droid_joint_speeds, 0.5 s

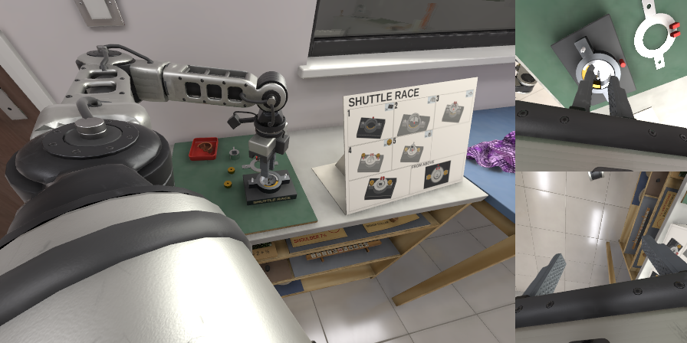R joints 144 37 -103 107 -44 98 -111, 318 -125 372, 0 0 -100, 0 100 0, 110. L joints 78 87 -85 124 -94 85 154, 326 359 88, 0 0 -100, 90 44 0, 22. Torso joints 354. Base. Head 55 45. Camera 87 67 450, 41 58 -70, 82 -57 0

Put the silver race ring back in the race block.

[0.00, 0.00, 0.00, 0.00, 0.00, 0.00, 0.00, 0.00, -0.04, 0.02, 0.12, -0.32, 0.07, 0.06, -2.19, 0.80, 0.000, 0.000, 0.000, 0.000, 0.00, 0.00]
